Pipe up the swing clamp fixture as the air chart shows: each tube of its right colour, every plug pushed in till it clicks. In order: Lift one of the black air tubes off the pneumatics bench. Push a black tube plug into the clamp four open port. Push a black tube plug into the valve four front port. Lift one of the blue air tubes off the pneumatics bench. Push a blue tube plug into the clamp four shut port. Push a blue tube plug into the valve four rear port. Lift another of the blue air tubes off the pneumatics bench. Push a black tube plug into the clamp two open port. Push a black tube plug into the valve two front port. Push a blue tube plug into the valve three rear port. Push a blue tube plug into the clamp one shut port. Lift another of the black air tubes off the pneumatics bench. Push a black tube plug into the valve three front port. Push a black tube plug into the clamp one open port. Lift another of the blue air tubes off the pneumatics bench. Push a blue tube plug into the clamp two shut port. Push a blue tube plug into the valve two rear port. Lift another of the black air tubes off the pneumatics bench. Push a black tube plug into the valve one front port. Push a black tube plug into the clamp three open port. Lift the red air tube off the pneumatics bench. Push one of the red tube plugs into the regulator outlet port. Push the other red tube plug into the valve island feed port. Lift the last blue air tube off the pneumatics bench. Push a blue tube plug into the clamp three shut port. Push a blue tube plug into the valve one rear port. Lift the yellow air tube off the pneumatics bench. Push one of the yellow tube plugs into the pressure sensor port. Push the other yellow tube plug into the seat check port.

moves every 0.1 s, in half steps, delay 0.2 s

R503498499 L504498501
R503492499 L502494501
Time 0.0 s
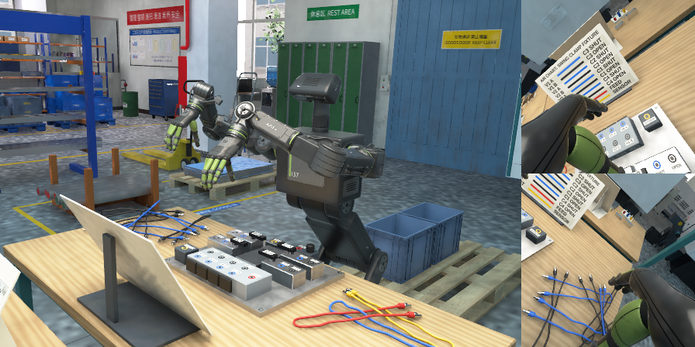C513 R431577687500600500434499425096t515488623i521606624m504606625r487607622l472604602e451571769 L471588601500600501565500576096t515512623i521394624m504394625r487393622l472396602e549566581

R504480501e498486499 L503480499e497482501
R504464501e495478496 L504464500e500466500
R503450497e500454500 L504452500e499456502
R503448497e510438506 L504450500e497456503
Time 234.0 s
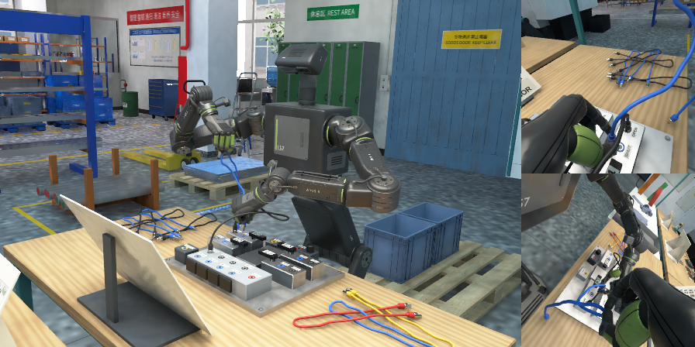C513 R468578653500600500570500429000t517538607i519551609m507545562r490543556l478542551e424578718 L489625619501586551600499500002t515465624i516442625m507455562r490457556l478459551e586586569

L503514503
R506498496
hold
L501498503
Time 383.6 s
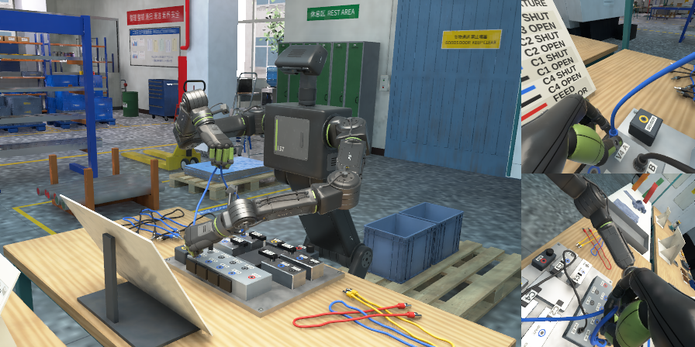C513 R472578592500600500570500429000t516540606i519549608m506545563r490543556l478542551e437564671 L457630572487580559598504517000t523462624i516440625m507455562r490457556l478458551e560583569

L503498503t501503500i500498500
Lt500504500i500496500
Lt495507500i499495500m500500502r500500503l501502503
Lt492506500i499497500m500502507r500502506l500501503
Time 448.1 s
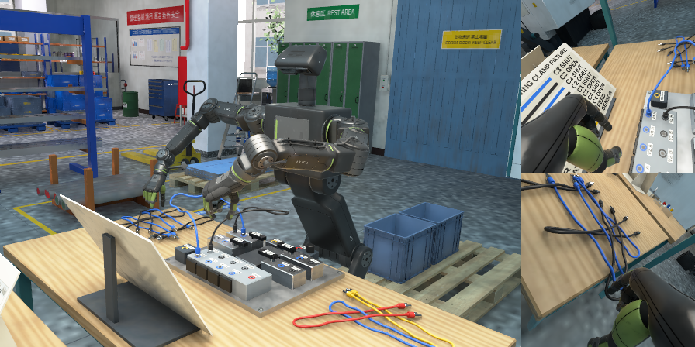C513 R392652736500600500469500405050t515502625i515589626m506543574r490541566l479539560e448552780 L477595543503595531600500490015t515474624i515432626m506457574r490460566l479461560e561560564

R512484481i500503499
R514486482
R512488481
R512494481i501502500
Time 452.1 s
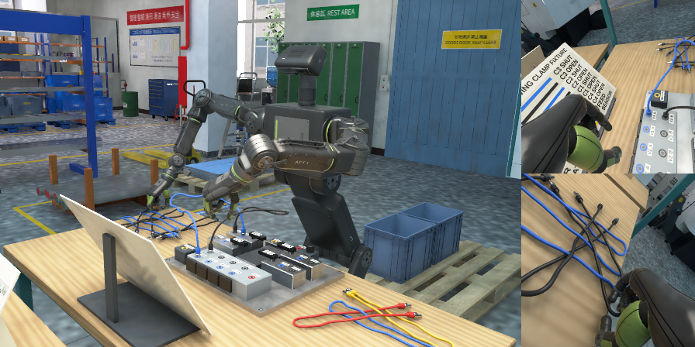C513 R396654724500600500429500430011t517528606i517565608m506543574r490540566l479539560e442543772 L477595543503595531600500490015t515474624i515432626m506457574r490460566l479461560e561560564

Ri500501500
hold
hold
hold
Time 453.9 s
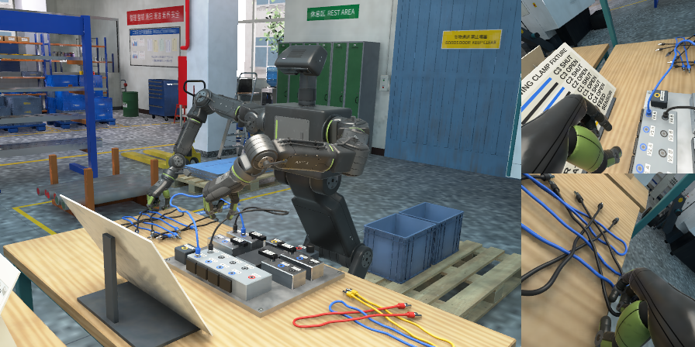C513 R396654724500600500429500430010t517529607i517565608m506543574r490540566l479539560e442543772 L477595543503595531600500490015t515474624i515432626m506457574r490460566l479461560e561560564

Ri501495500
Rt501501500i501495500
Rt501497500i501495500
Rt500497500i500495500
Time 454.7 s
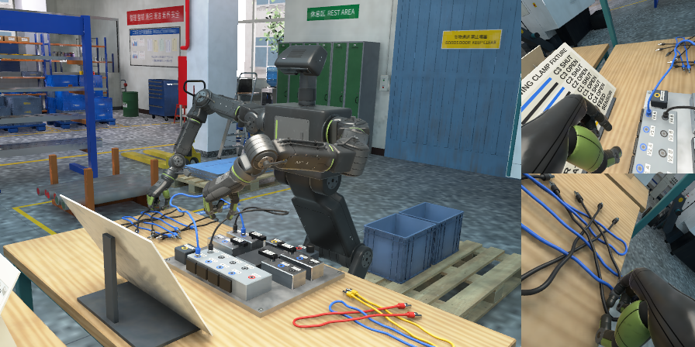C513 R396654724500600500429500430004t518530607i519555608m506543574r490540566l479539560e442543772 L477595543503595531600500490015t515474624i515432626m506457574r490460566l479461560e561560564

Ri500495499
Ri500495498
Rt500503499i500498499
Rt501506498i501497498m500500498r500500498l500500498
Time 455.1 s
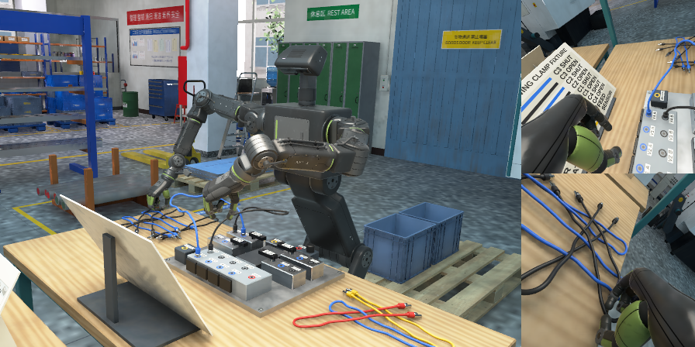C513 R396654724500600500429500430003t517530607i519551608m506543574r490540566l479539560e442543772 L477595543503595531600500490015t515474624i515432626m506457574r490460566l479461560e561560564

R502500501t501508497i501494497m500500497r500500497l501500497
Rt501507497i501494496m500500497
Rt501506497i502493496m500500497r500500497l501501497
Rt501506497m500500497r500500497
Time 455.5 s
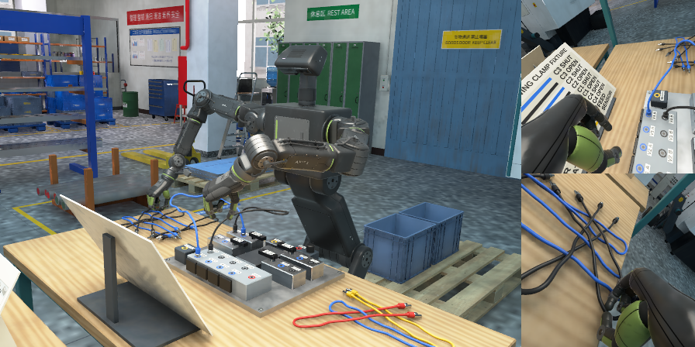C513 R396654724500600500429500430000t517534606i519550607m506543571r490540563l479539557e442543772 L477595543503595531600500490015t515474624i515432626m506457574r490460566l479461560e561560564

R502498501t501506497m500500497r500500497l500500498
Rm500500497r500500497l500500498
Rt501506497m500500497l500500498
Rm500500497r500501497l500501498
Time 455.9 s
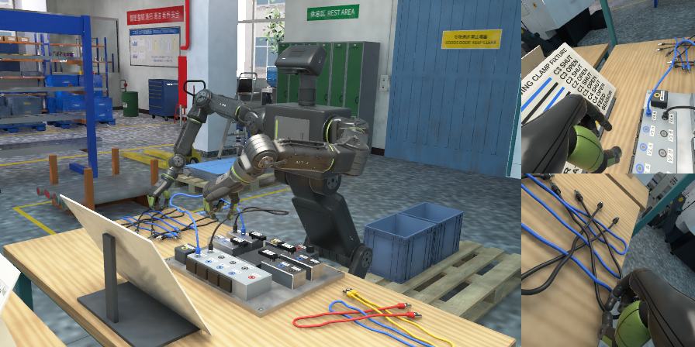C513 R396654724500600500429500430000t517534607i519550607m506544568r490540560l479540554e442543772 L477595543503595531600500490015t515474624i515432626m506457574r490460566l479461560e561560564

Rm500500497l500501498
Rm500501498
Rm500501498r499501499l500501499
Rl500501499
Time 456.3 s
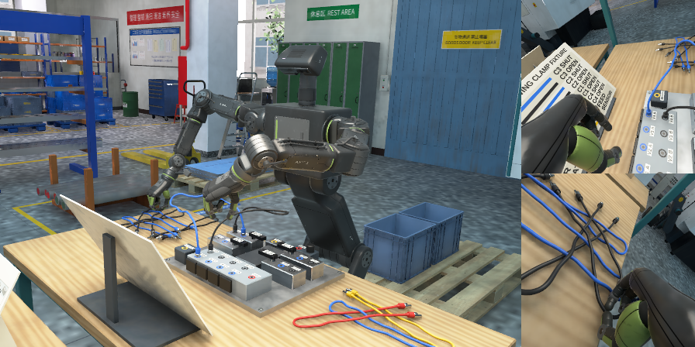C513 R396654724500600500429500430000t517534607i519550607m507544564r490541557l478541552e442543772 L477595543503595531600500490015t515474624i515432626m506457574r490460566l479461560e561560564

hold
Rr500501499
hold
Rr500501499
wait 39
R502492501
R502486501
R503480499t501507497i502493496
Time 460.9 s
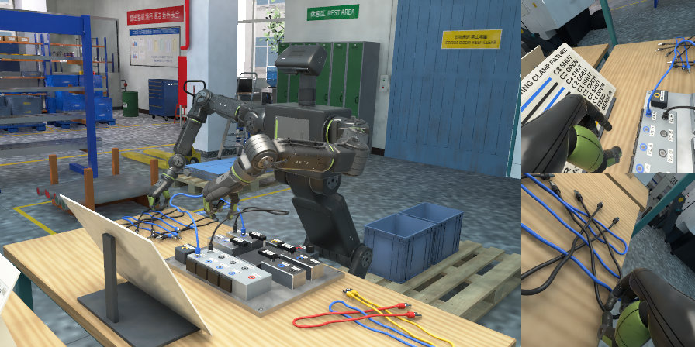C513 R396654724500600500429500430000t517534607i519550608m507545563r490543556l478542551e442543772 L477595543503595531600500490015t515474624i515432626m506457574r490460566l479461560e561560564

R504478501
R502472501
R503470499t501507496i502492495
R502480501
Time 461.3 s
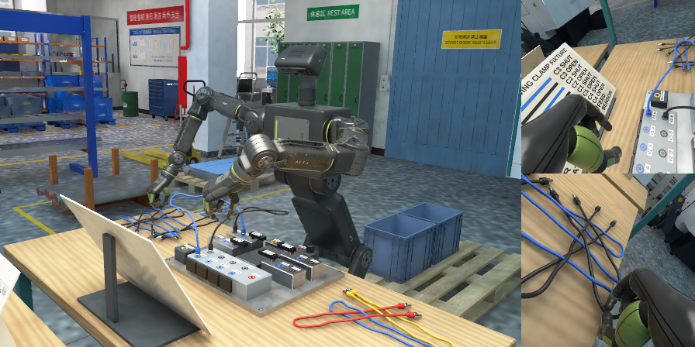C513 R396649724500600500429500430000t517534607i519550608m507545563r490543556l478542551e443539772 L477595543503595531600500490015t515474624i515432626m506457574r490460566l479461560e561560564

hold
hold
hold
R502478494
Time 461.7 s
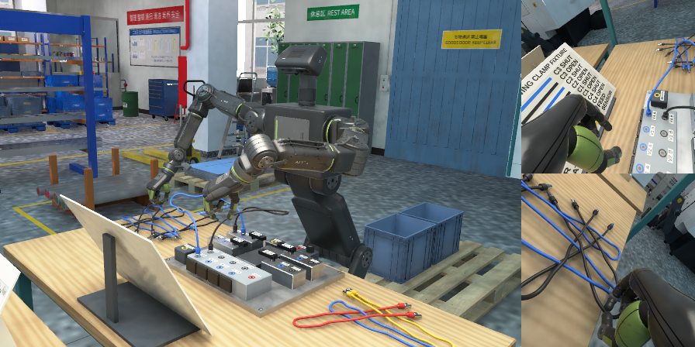C513 R396647725500600500429500430000t517534607i519549608m507545563r490543556l478542551e444537772 L477595543503595531600500490015t515474624i515432626m506457574r490460566l479461560e561560564

R504456491
R502440488499498502500
R501430486499498504500
R503426482500494506500
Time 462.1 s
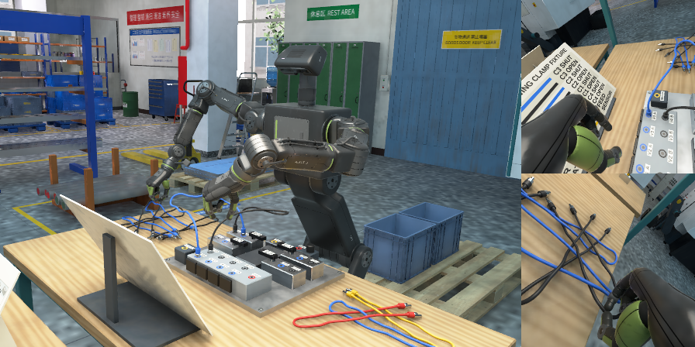C513 R396640723500600500429500429000t517534607i519549608m507545563r490543556l478542551e445531771 L477595543503595531600500490015t515474624i515432626m506457574r490460566l479461560e561560564

R504426478498490510500
R505426476498488510500
R506426474498488510500t501508496
R506428472498488512500
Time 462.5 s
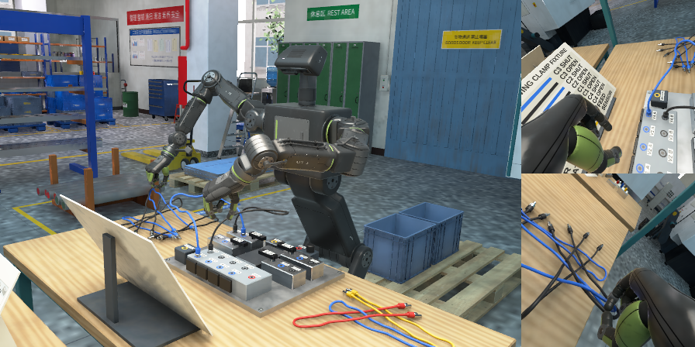C513 R396624718493600499434495425000t517534607i519550608m507545563r490543556l478542551e451521771 L477595543503595531600500490015t515474624i515432626m506457574r490460566l479461560e561560564

R507428471496488511500
R506428468496488509500
R508430469496488509500
R509432467496488511500e526484506
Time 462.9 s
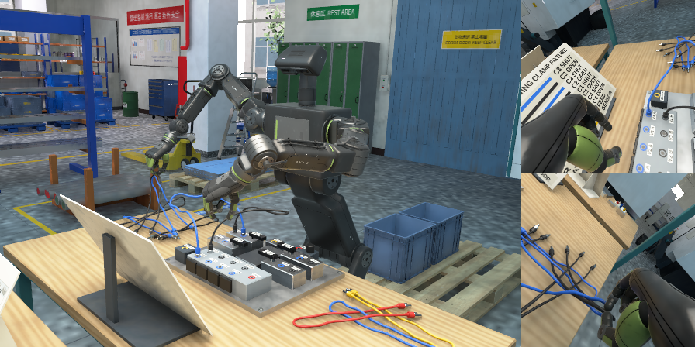C513 R397609712485599496441488420000t517534607i519550608m507545563r490543556l478542551e459515773 L477595543503595531600500490015t515474624i515432626m506457574r490460566l479461560e561560564

R509430467496488511500
R509430467496488509500
R509430467495488509500
R507430471494488510500
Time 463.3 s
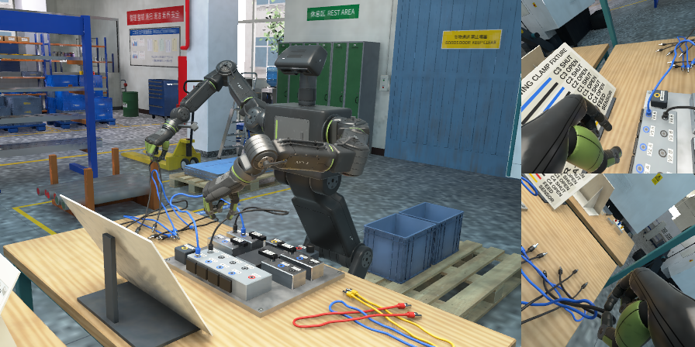C513 R398592703477597492451481415000t517534607i519550608m507545563r490543556l478542551e465512775 L477595543503595531600500490015t515474624i515432626m506457574r490460566l479461560e561560564

R508430473494486510500
R508428473494486510500
R506428472495488509500e506512511
R506428472495488509500e503510508
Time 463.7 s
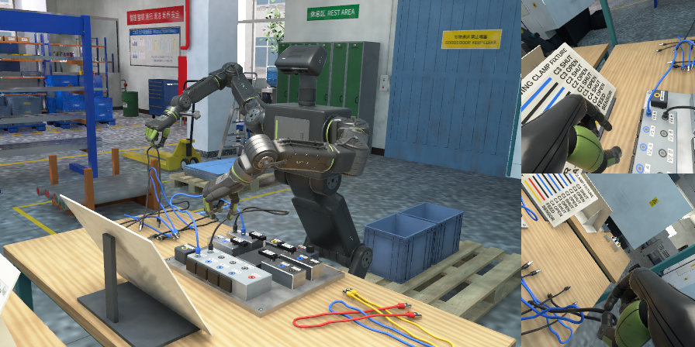C513 R399579698471595486460475412000t517534607i519550608m507545563r490543556l478542551e469515780 L477595543503595531600500490015t515474624i515432626m506457574r490460566l479461560e561560564

R506426474494486510500e498516510
R505426476492486510500e494520510
R506426479493486508500
R506426479493486508500
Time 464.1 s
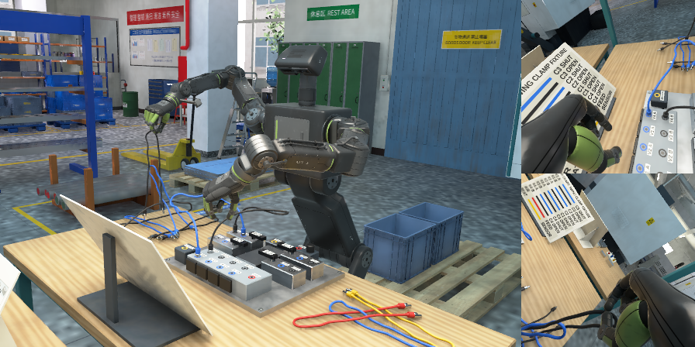C513 R399563692466592479471468410000t517534607i519550608m507545563r490543556l478542551e469518782 L477595543503595531600500490015t515474624i515432626m506457574r490460566l479461560e561560564

R506426479492486510500
R506426479492486510500
R505428481493486508500e479510494
R505436482493488506500
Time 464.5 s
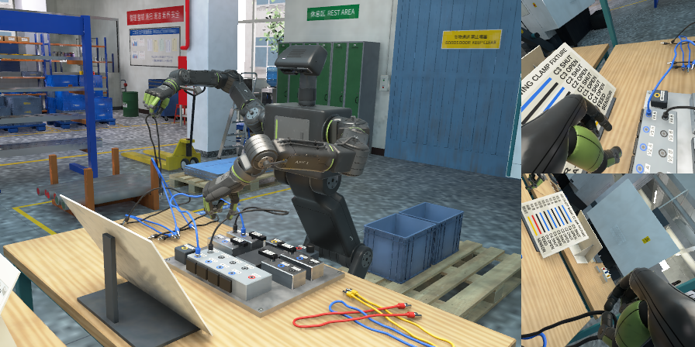C513 R400545686463587469485461409000t517534607i519550608m507545563r490543556l478542551e466523783 L477595543503595531600500490015t515474624i515432626m506457574r490460566l479461560e561560564

R506448485493490506500
R505468493
hold
hold
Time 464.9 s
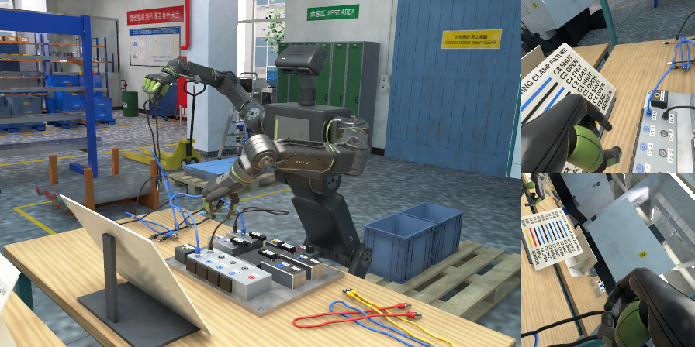C513 R401537684462585464491458410000t517534607i519550608m507545563r490543556l478542551e463524781 L477595543503595531600500490015t515474624i515432626m506457574r490460566l479461560e561560564

hold
hold
hold
hold
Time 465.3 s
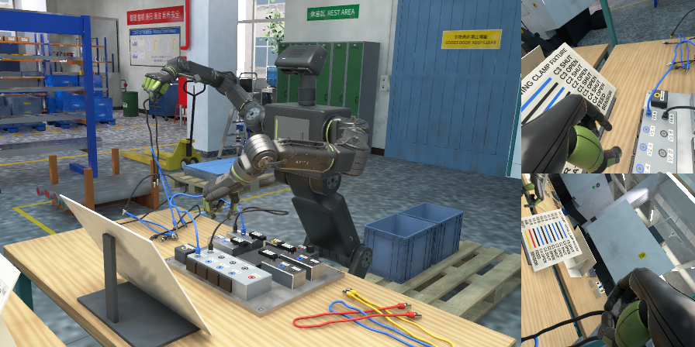C513 R401537684462585464491458410000t517534607i519550608m507545563r490543556l478542551e463524781 L477595543503595531600500490015t515474624i515432626m506457574r490460566l479461560e561560564

hold
hold
hold
hold
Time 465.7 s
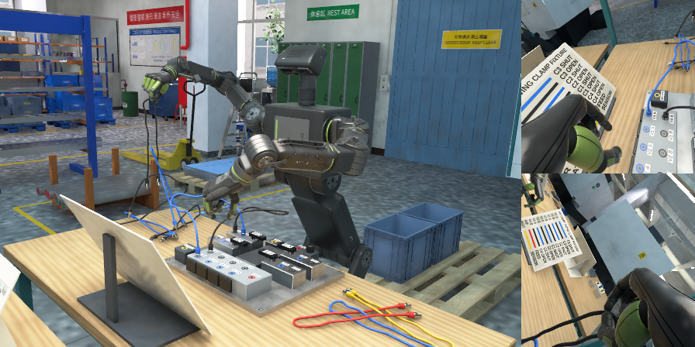C513 R401537684462585464491458410000t517534607i519550608m507545563r490543556l478542551e462524781 L477595543503595531600500490015t515474624i515432626m506457574r490460566l479461560e561560564

hold
hold
hold
hold
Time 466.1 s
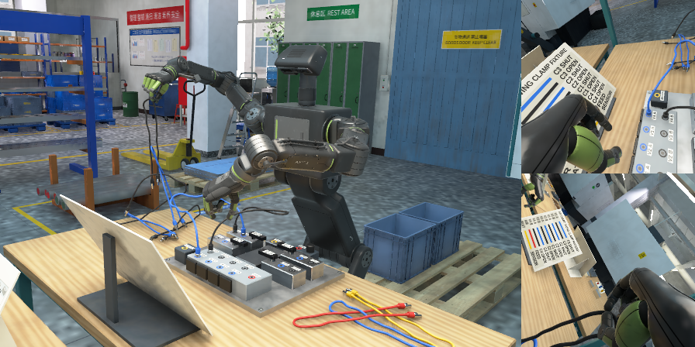C513 R401537684462585464491458410000t517534607i519550608m507545563r490543556l478542551e463524781 L477595543503595531600500490015t515474624i515432626m506457574r490460566l479461560e561560564

hold
hold
hold
hold
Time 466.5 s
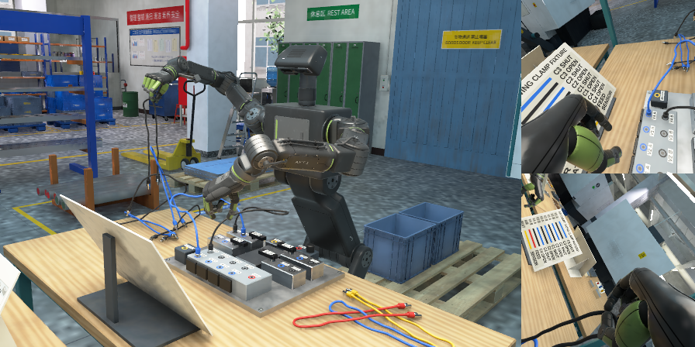C513 R401537684462585464491458410000t517534607i519550608m507545563r490543556l478542551e463524781 L477595543503595531600500490015t515474624i515432626m506457574r490460566l479461560e561560564

hold
hold
hold
hold
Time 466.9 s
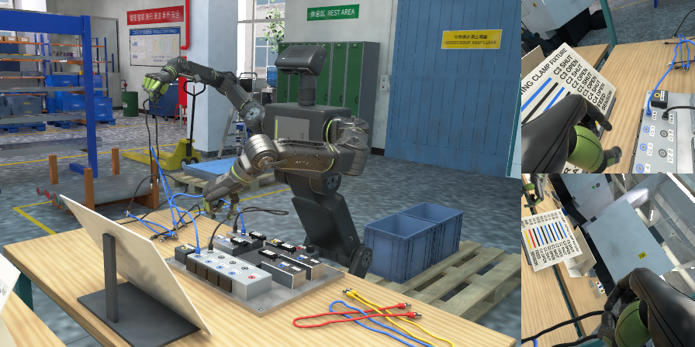C513 R401537684462585464491458410000t517534607i519550608m507545563r490543556l478542551e463524781 L477595543503595531600500490015t515474624i515432626m506457574r490460566l479461560e561560564

hold
hold
hold
hold
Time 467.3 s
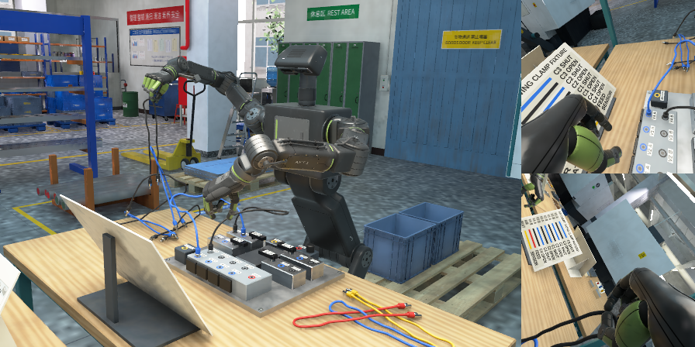C513 R401537684462585464491458410000t517534607i519550608m507545563r490543556l478542551e463524781 L477595543503595531600500490015t515474624i515432626m506457574r490460566l479461560e561560564

hold
hold
hold
hold
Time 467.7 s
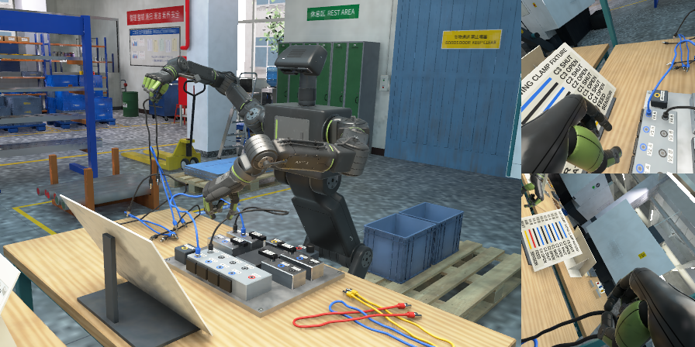C513 R401537684462585464491458410000t517534607i519550608m507545563r490543556l478542551e463524781 L477595543503595531600500490015t515474624i515432626m506457574r490460566l479461560e561560564

hold
hold
hold
hold
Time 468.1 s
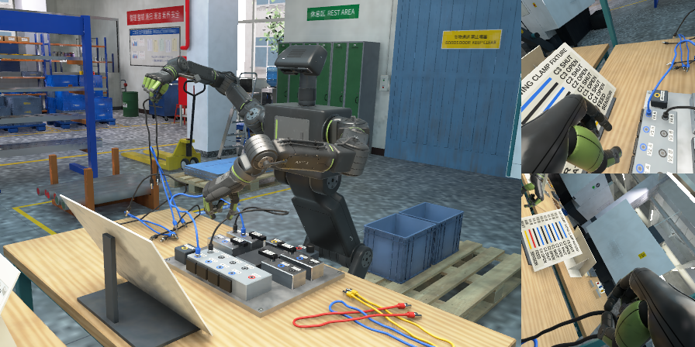C513 R401537684462585464491458410000t517534607i519550608m507545563r490543556l478542551e463524781 L477595543503595531600500490015t515474624i515432626m506457574r490460566l479461560e561560564

hold
hold
hold
hold
